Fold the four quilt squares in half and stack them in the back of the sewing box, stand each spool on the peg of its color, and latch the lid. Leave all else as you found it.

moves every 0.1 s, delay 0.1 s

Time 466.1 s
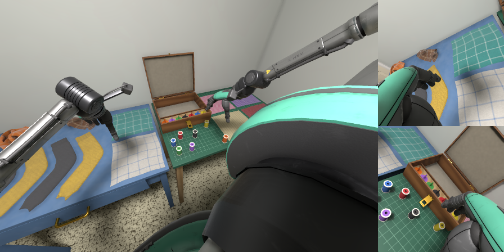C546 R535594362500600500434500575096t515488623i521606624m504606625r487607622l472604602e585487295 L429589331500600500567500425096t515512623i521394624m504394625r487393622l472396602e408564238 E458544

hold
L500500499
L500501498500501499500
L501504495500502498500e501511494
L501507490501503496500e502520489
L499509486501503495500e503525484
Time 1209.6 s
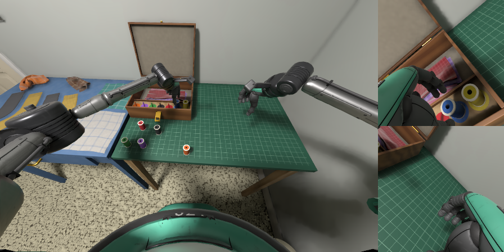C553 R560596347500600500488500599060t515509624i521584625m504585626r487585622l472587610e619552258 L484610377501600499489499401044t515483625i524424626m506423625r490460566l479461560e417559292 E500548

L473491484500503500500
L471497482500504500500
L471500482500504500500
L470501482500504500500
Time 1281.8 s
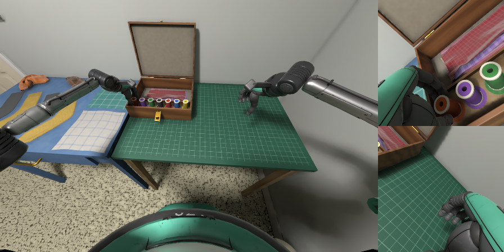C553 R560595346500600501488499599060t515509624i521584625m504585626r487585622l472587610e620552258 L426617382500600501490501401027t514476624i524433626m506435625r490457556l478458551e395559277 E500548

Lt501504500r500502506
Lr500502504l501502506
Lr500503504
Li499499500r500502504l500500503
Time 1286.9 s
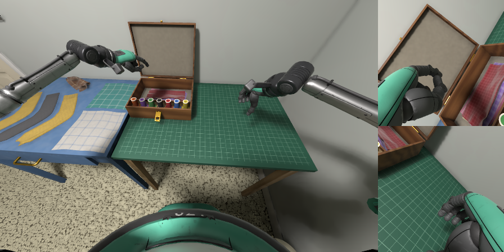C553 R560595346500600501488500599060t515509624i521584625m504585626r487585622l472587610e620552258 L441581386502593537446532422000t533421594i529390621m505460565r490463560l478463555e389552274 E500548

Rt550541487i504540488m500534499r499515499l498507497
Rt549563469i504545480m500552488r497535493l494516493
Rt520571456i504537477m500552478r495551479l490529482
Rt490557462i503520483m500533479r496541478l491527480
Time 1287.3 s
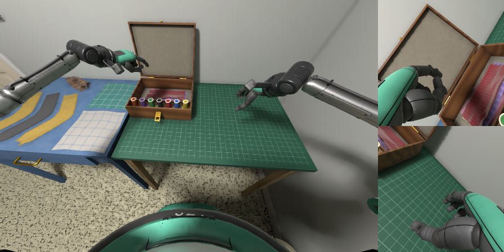C553 R560595346500600500488500599055t573558605i525628611m504629621r486611619l468599604e620552258 L441581386502593537446532422000t532422594i529390621m505460564r490462559l478462555e389552274 E500548

Rt483532478i502510490r498522484l494517485
Rt490511492i501503497m500503497l498506494
Rt499496506i501495506m500475517r500492507l499500500
Rt493488514i502481517m501419517r503445522l502476515
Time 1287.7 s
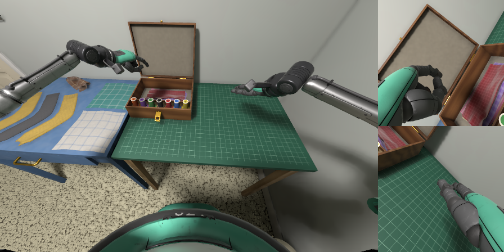C553 R560595346500600501488499599029t559602575i527642598m504650605r482643599l461622587e620552258 L441581386502593537446532422000t532422594i529390621m505460564r490462559l478462555e389552274 E500548

Rt484483517i502475519m501394478r506403498l511434511
Rt477483511m501422441r507410455l516420477
Rt481488506i501489506r506452442l512445453
Rt490494501i500491504l508482459
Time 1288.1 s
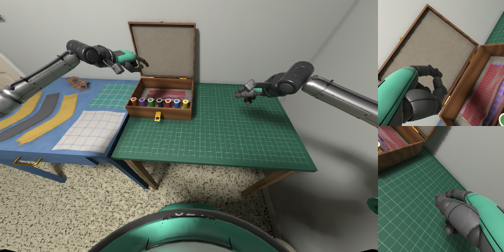C553 R560595346500600500488500599000t539583594i529617618m505540578r490539584l473542585e620552258 L441581386502593537446532422000t532422594i529390621m505460564r490462559l478462555e389551274 E500548

Rt497497500m500501493l503499485
Rt500498501r500501494l501501495
R498499501t500498500 L498499500500500499500
R495498503502500501500r500500498 L495499500501499498500
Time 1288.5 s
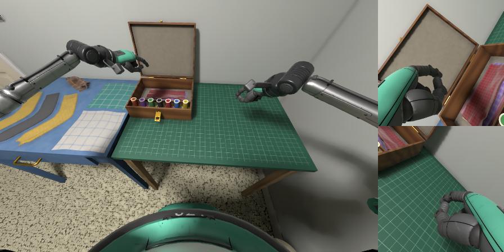C553 R560595346500600500488500599000t533579595i529610621m505540564r490538560l478537556e619552258 L441580386502593537446532422000t532422594i529390621m505460564r490462559l478462555e389552274 E500548

R491496507503500503500r500500499 L492498500501498497500
R486493510504500504500 L488498500500498495500
R483492512506500505500 L484497500501498493500
R479491514507500506500 L482497500501497492500
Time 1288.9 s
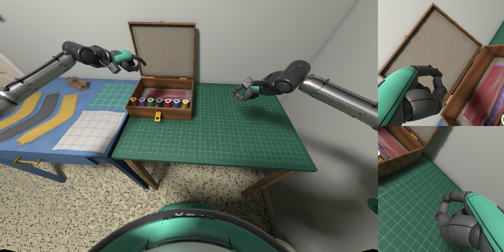C553 R555593350496600506488494599000t533578594i529610621m505540564r490538559l478538555e617554260 L437580386507592538450536421000t532422594i529390621m505460564r490462559l478462555e387552271 E500548

R478490516507500506500 L481496500501496492500
R477490516508500506500 L480496500501496492500
R477490516508500507500 L480497500501497492500
R478491516507500507500 L480497500501497492500
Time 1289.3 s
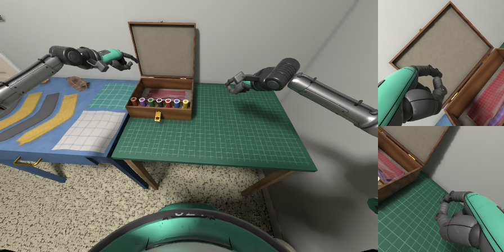C553 R545589358487598516489482598000t533578594i529610621m505540564r490538559l478538555e613558265 L429578386516590540460543419000t532422594i529390621m505460564r490462559l478462555e384552267 E500548

R478491516508500506500 L481497501501497491500
R478491516508500506500 L481497501501497491500
R478491516508500507500 L481497500501497492500
R478490516508500507500 L480496500501496492500
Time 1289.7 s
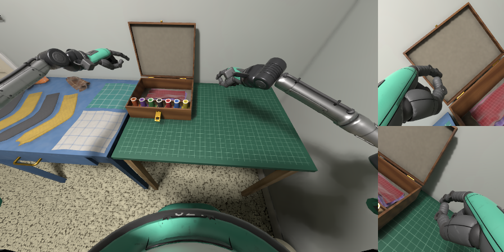C553 R535585365477594527491470595000t533578594i529610621m505540564r490538559l478538555e608562270 L421577386526587542469549418000t532422594i529390621m505460564r490462559l478462555e383553264 E500548

R478490515507500506500 L481497500501496492500
R478490516507500506500 L481497500501497492500
R477491516508500507500e485507511 L481497500501497492500
R477491516508500507500 L481497500501496491500
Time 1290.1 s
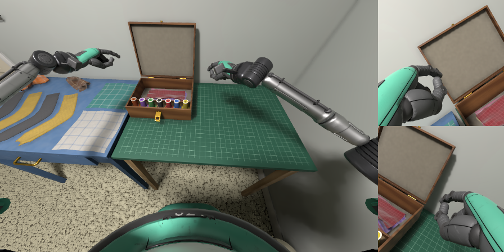C553 R526581372470588535493461592000t533578594i529610621m505540564r490538559l478538555e603565274 L413576387533583545479552418000t532422594i529390621m505460564r490462559l478462555e382554262 E500548

R478491516508499506500 L481496500502496491500
R478491516508499506500 L481497500501497492500
R479491515507500506500 L482498500501497493500
R481492513507501506500 L484498501501497493500e500502499
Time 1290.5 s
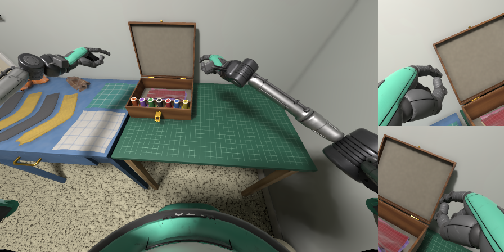C553 R516577380461580545497450587000t533578594i529610621m505540564r490538559l478538555e596569278 L405574387541578548490556418000t532422594i529390621m505460564r490462559l478462555e382556261 E500548

R485494511506501505500 L487498500501498494500e499499499
R489496508504500503500 L491497500501499496500
R494497504 L495498500500499498500
R498499501501500501500
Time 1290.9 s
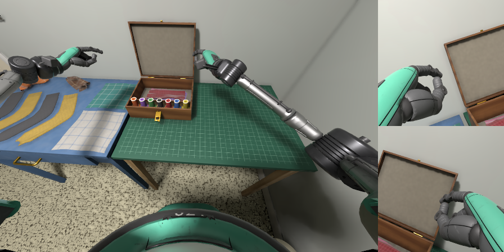C553 R509574385456574551501443582000t533578594i529610621m505540564r490538559l478538555e589572281 L400573387546573550498557418000t532422594i529390621m505460564r490462559l478462555e382556260 E500548

hold
R500500500
hold
L499500500 B502500499
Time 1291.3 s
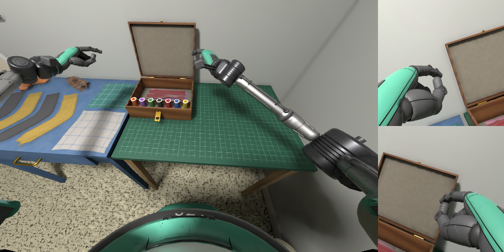C553 R508574385455573552501443582000t533578594i529610621m505540564r490538559l478538555e588572281 L399573387546573550499557418000t532422594i529390621m505460564r490462559l478462555e382556260 E500548

B508500498
B515500496
B523500494
B529500492
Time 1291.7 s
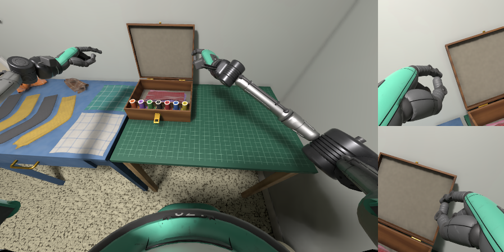C553 R508574386455573552501442582000t533578594i529610621m505540564r490538559l478538555e588573282 L399573388546573550499557418000t532422594i529390621m505460564r490462559l478462555e382556261 E500548

B532500491
B533500490
B533500490
B530500491
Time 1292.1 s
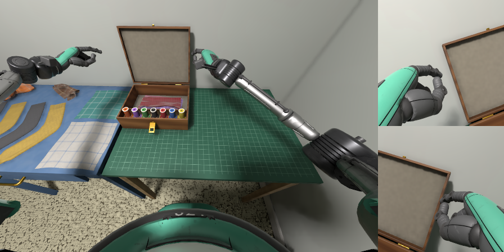C553 R508574385455573552501443582000t533578594i529610621m505540564r490538559l478538555e588572281 L399573387546573550499557418000t532422594i529390621m505460564r490462559l478462555e382556260 E500548

B525500493
B519500495
L500498497 B511500497
hold
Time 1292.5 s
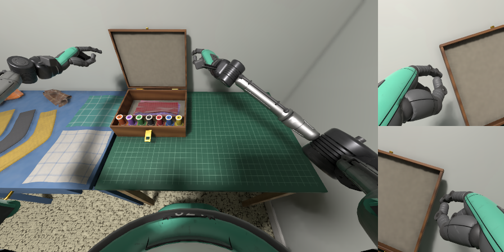C553 R508575385455573551501443582000t533578594i529610621m505540564r490538559l478538555e588572280 L399574387546573550499557418000t532422594i529390621m505460564r490462559l478462555e382556259 E500548

hold
hold
hold
hold
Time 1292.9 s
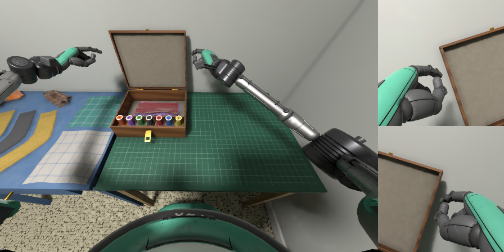C553 R508574386455573552501443582000t533578594i529610621m505540564r490538559l478538555e588572282 L399573387546573550499557418000t532422594i529390621m505460564r490462559l478462555e382556261 E500548

hold
hold
hold
R500499501 L500499501
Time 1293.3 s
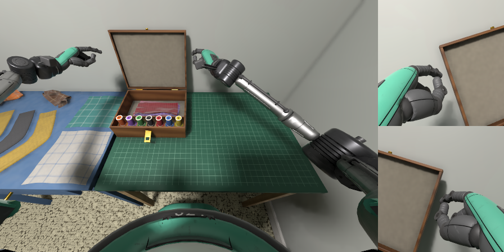C553 R508574385455573552501443582000t533578594i529610621m505540564r490538559l478538555e588572281 L399573387546573550499557418000t532422594i529390621m505460564r490462559l478462555e382556260 E500548

R501499505 L500500505
R501498508500499501500 L499500508500501499500
R501497510 L500500510
R500497512500499502500 L500499512500501498500
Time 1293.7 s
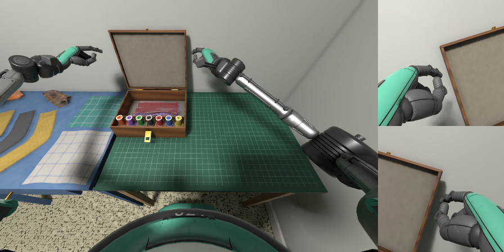C553 R509574388454573551501443582000t533578594i529610621m505540564r490538559l478538555e587571283 L399573390547573550498557418000t532422594i529390621m505460564r490462559l478462555e384557264 E500548

R500498513 L500499514
R500498513500499501500 L501499514500500498500
R499498513501499502500 L502500513500501498500
R498499513 L502499513
